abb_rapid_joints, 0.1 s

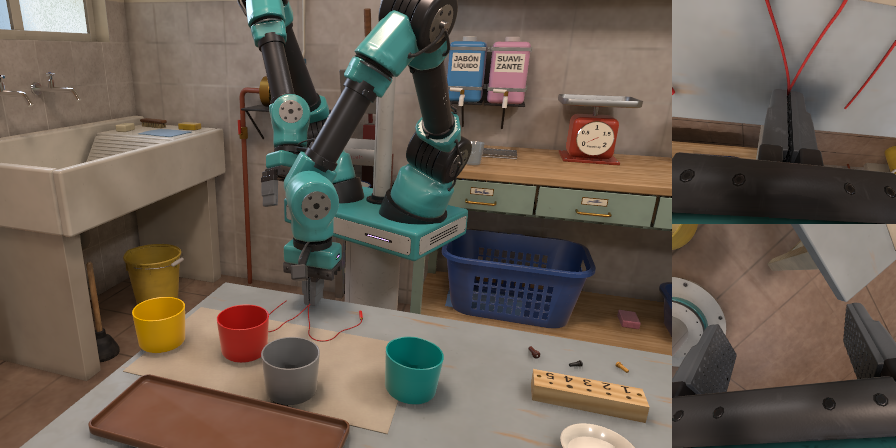R joints -34 36 133 -107 13 -130, 469 110 147, 32 29 -90, 95 -11 30, 94. L joints 1 40 117 -41 31 56, 570 272 22, -3 -1 -100, 33 -94 0, 1. Camera 1200 850 454, -73 -61 -32, -65 76 1
T_ROB_R: MoveAbsJ [-34.0,35.9,133.5,-106.5,12.8,-130.2], vmax, fine, tool0;
T_ROB_R: g_MoveTo 94.0;
T_ROB_L: MoveAbsJ [0.6,40.1,117.1,-40.6,30.9,55.8], vmax, fine, tool0;
T_ROB_L: g_MoveTo 1.3;

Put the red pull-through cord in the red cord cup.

T_ROB_L: MoveAbsJ [0.1,35.4,119.1,-40.9,32.1,55.6], vmax, fine, tool0;
T_ROB_L: g_MoveTo 0.0;
